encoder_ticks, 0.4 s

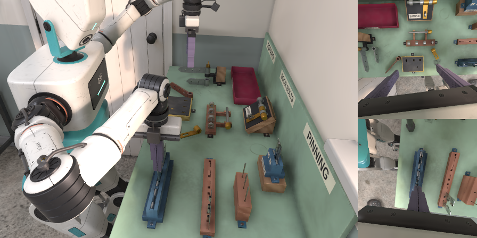R joints 114 58 -95 125 -71 95 -15, 347 -224 985, 0 0 -100, 99 -11 0, 1. L joints 130 40 -100 86 119 -108 47, 449 231 1134, 0 0 -100, 0 -100 0, 128. Torso joints 311. Base. Camera 401 -770 1545, 1 81 -58, 100 0 2
3347,2704,970,3474,1245,3134,1872,1,3523,2507,907,3021,3405,821,2584,128,311,0,0,2048

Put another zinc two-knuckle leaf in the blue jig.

3334,2706,964,3478,1232,3124,1872,0,3523,2507,907,3021,3405,821,2584,128,311,0,0,2048
